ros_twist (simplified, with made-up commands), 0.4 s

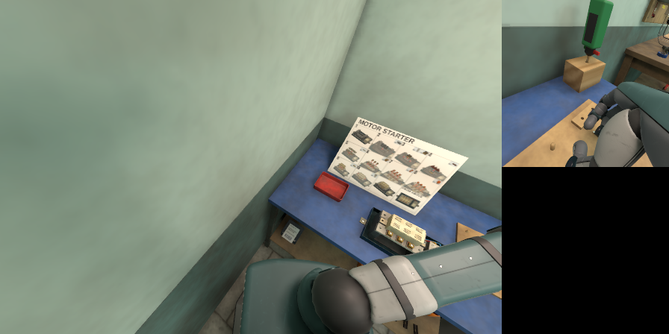R 322 -738 73, 45 -13 -89, -24 -97 2, 10, tips 17 28 106, 18 62 107, 7 44 74. Base. Camera 16 180 805, 62 6 -78, 9 -100 0

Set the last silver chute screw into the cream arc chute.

twist: {linear: {x: -0.071, y: -0.106, z: -0.094}, angular: {x: -0.01, y: -0.43, z: -0.52}}
gripper: {position: 0.006}
thumb: {thumb_x: 0.001, thumb_y: 0.017, thumb_z: -0.005}
index: {index_x: 0.000, index_y: -0.007, index_z: -0.002}
middle: {middle_x: -0.001, middle_y: 0.000, middle_z: -0.003}
cmd_vel: {linear: {x: 0.000, y: 0.000}, angular: {z: 0.000}}
